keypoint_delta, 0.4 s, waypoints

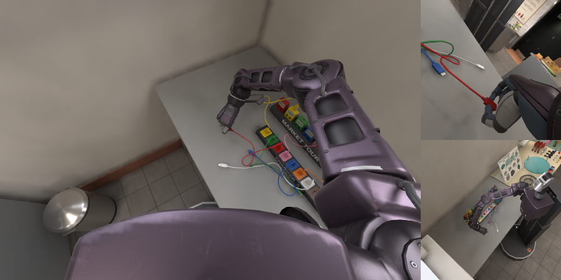R 70 588 347, -1 100 -2, -58 -2 -82, 3, tips 14 27 90, 15 48 92, 6 37 53, -8 34 48, -18 34 43. Base. Head 0 63. Camera 1434, 0 89 45, 100 0 0

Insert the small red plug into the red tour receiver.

R500499498497501497502501505t500507498i501493496m500500500r499501499l500500500 B528514500 E501500
